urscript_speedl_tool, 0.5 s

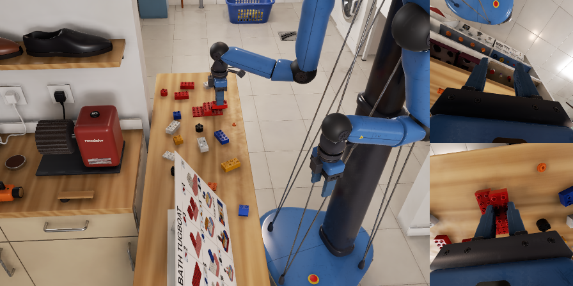R 17 965 1351, 0 100 0, 13 0 -99, 25. L 313 877 793, 0 100 0, 33 0 -94, 49. Base. Camera 1034, 0 67 75, 100 0 0

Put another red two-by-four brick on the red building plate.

speedl(in_tool([0.000, 0.001, 0.002, 0.00, 0.00, 0.00]), a=5) # right
rq_move(255) # right
speedl(in_tool([0.000, 0.000, 0.000, 0.00, 0.00, 0.00]), a=5) # left
rq_move(121) # left
set_base([0.000, 0.000, 0.000])
